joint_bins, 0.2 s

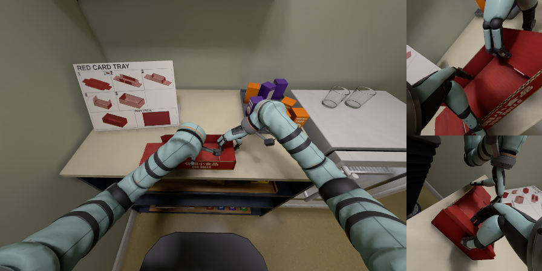R joints 46 35 -25 101 112 -104 -7, 463 -95 57, 0 4 -100, -1 100 4, 39, tips 13 13 105, 18 65 105, 3 65 105. L joints 45 13 -37 116 70 -149 114, 445 30 51, -8 0 -100, -100 -1 8, 81, tips -5 19 96, 18 -90 104, 7 -130 84. Torso joints 234. Base. Head 1 42. Camera 146 1 505, 65 1 -76, 2 -100 0

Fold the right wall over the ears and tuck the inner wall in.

128 128 128 128 128 128 128 119 128 128 128 128 128 128 128 128 128 128 128 128 128 128 128 128 255 128 130 126 128 128 128 123 130 130 128 128 128 128 128 128
